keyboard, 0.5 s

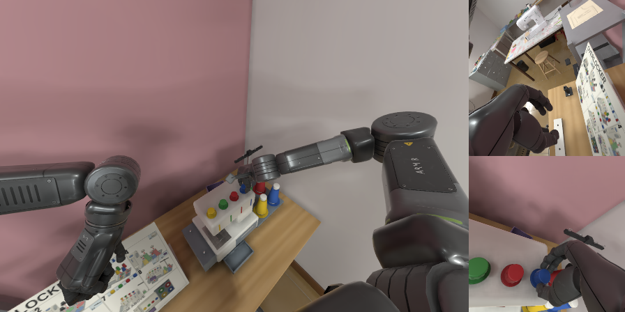R 42 510 414, 0 100 0, -33 0 94, 24, tips 15 27 124, 24 66 125, 6 66 125, -10 41 65, -21 39 59. L -267 397 98, 0 100 0, 49 0 87, 35, tips 16 -22 124, 24 -71 126, 6 -72 125, -10 -40 66, -22 -40 59. Base. Camera 780, 0 64 77, 100 0 0

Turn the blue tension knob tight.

R> e52 x20 thumb 3 33 -13 index -2 -15 -5 middle 0 -14 -7 ring 0 0 -2 little 0 0 -2 L> a1 x1
